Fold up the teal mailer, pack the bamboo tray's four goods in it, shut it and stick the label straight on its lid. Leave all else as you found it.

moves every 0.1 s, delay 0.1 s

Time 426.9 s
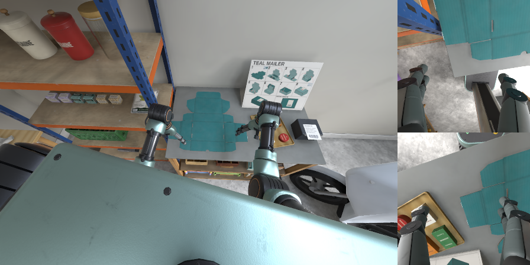C562 R577673339500600500403500526126t500425646i512574647m488574647e560619261 L467668330500600500597500474126t500575645i512426647m488426647e447628255 E516562

R500499499 L500499499
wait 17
R500498500502501502500t500501500i500499500m500499500 L502499501501503499500t500499500i500501500m500501500
R497490506509505511500t500509500i500491500m500491500 L510495509505518496500t500491500i500509500m500509500
R495480511516510521500t500512500i500488500m500488500 L518491518510534493500t500488500i500512500m500512500
R493473513518513527500t500511500i500489500m500489500 L522489522513542492500t500489500i500511500m500511500
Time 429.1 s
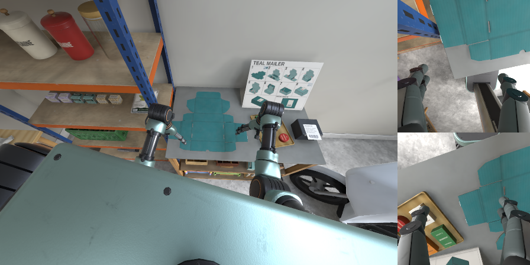C562 R576671340494600505405492529126t500427646i512571647m488571647e562620259 L469667332503600503593499463126t500573646i512428647m488428647e447628255 E516562

R490470512516514528500t500508499i500490499m500490499 L523489523514544492500t500491500i500511500m500511500
R485465508510513528500t500507500i500489500m500489500 L523489525514544492500t500493500i500511500m500511500
R482462505505511527500t500506500i500489500m500489500 L523489527515544493500t500494500i500511500m500511500
R487475502501506517500t500506500i500488500m500488500 L523490529516542495500t500494500i500511500m500511500
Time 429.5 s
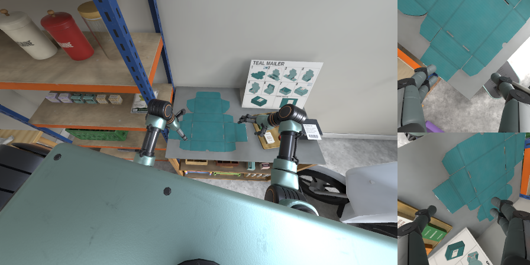C562 R570658346459586531424450540099t500440646i512556647m488556647e573623253 L479662343520597515552502415099t500560646i512443647m488443647e446628261 E516562

R495491500500502506500t500507500i500489497m500489497 L525490532518542497500t500494499i500511497m500511497
Rt500507500i500489493m500489493 L527489535521542499500t500493499i500511493m500511493
Rt500508500i500488487m500488487 L527489537523539501500t500492500i500512488m500512488
Rt500509497i500488486m500488486 L528489540525539502500t500491498i500512486m500512486
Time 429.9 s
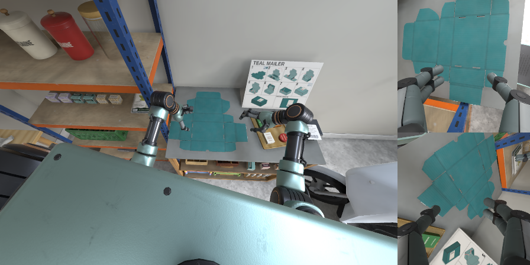C562 R567652347449579534434439544077t500448646i512542644m488542644e576623251 L491658357536591522493526404078t500552645i512457644m488457644e449627270 E516562

Rt500509494i500490490m500490490 L529489542526539503500t500491495i500511490m500511490
Rt500509491i500497495m500497495 L529489542527538503500t500491491i500504495m500504495
Rt500510488i500497499m500497499 L526490538525535503500t500490488i500503498m500503498
Rt500511489 L515493524517522502500t500489489
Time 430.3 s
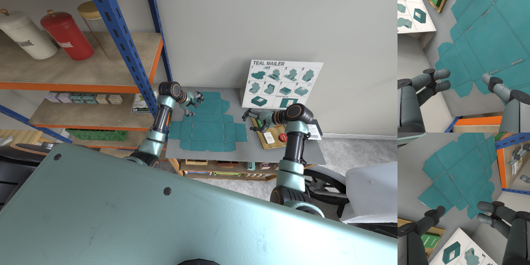C562 R567652347449579534434439544054t500459641i512530631m488530631e576623251 L503654375548582530444555438053t500541641i512470631m488470631e455623283 E516562

Rt500508496i500498500m500498500 Lt500492496i500502499m500502499
Rt500503503i500494498m500494498 L499498499t500497504i500506499m500506499
Rt500497502i500499500m500499500 Lt500504503i500501500m500501500
Rt500500497i500501500m500501500 L500499498500500500500t500500497
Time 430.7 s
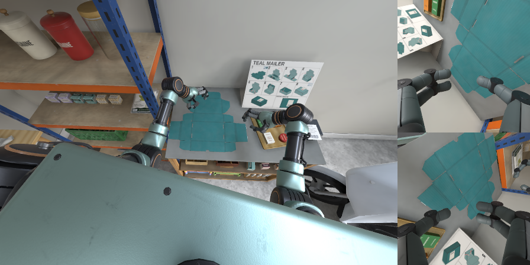C562 R567652346449579534434439544041t500469633i512527630m488527630e576623251 L507652382553579532433562459041t500531633i512472630m488472630e456621287 E516562

Rt500502495 L500500499t500498494i500498501m500498501
B499497504
Rt500501499i500497499m500497499 Lt500500499i500501500m500501500 B497488516
Rt500501499i500500501m500500501 Lt500499500i500499500m500499500 B495475532
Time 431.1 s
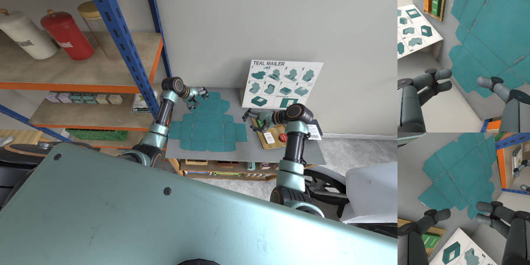C562 R567652346449579534434439544041t500470630i512528630m488528630e576623251 L508652382553579532433562459040t500530630i512473631m488473631e457621287 E516562

Rt500501500 Lt500499500 B493463547
Ri500502501m500502501 Li500499500m500499500 B491454558
Ri500501500m500501500 B490448566
B490445570
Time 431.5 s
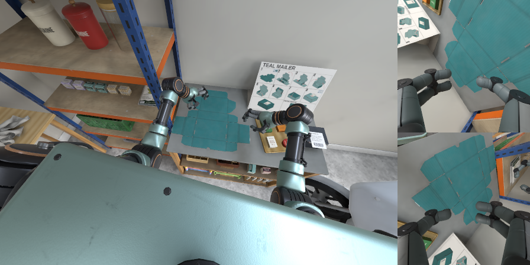C562 R568652346449579534434439544040t500471629i512527631m488527631e577623251 L508652381553579532433562459040t500529630i512472631m488472631e457621287 E516562

B490449566
B491454559
B493464546
B496476532
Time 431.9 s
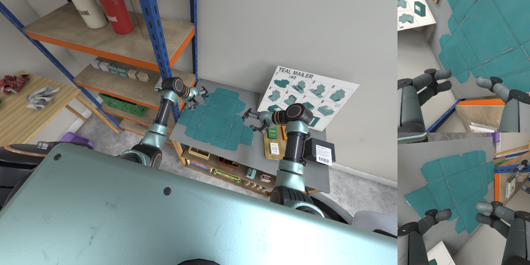C562 R567652347449579534434438544040t500471630i512528631m488528631e576623252 L507652382552579532433562459040t500529630i512472631m488472631e456621288 E516562

B498489516
hold
hold
hold
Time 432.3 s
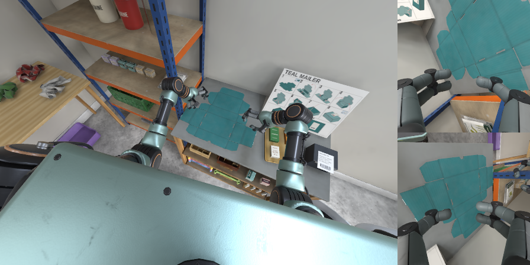C562 R567652347449579534434438544040t500471630i512528631m488528631e575623252 L507652382552579532432561459040t500529630i512472631m488472631e455621288 E516562

hold
hold
hold
hold
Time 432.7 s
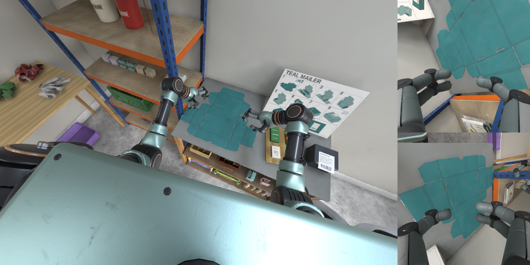C562 R567652346449579534434439544040t500471630i512528631m488528631e576623251 L507652382553579532433562459040t500529630i512472631m488472631e456621287 E516562

hold
hold
hold
E487498
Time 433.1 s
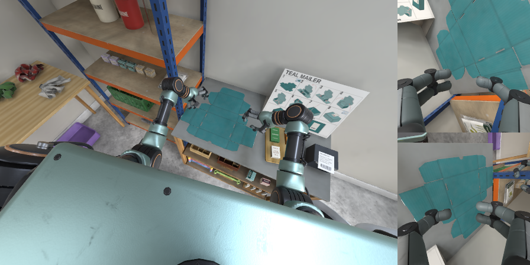C562 R567652346449579534434439544040t500471630i512528631m488528631e576623251 L507652382553579532433562459040t500529630i512472631m488472631e456621287 E516562

E464495
E442492
E438492
E456494
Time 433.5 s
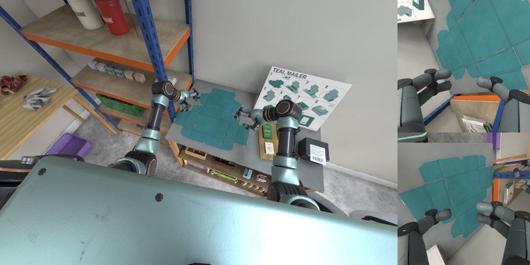C561 R554652353445579528430439536040t500471630i512528631m488528631e574623259 L490652381548579538438562452040t500529630i512472631m488472631e451622281 E509561

hold
hold
hold
hold
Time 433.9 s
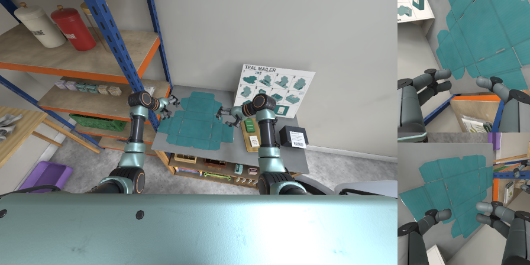C560 R535653358442579519425439525040t500471630i512528631m488528631e570623269 L469653377542579545446562443040t500529630i512472631m488472631e444622272 E500560

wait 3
R500503499e500504501 L500503499e500504501
R500510499e500511501 L500510499e500511501
R500518499e500518501 L500518499e500518501
R500523499e500521501 L500523499e500521501
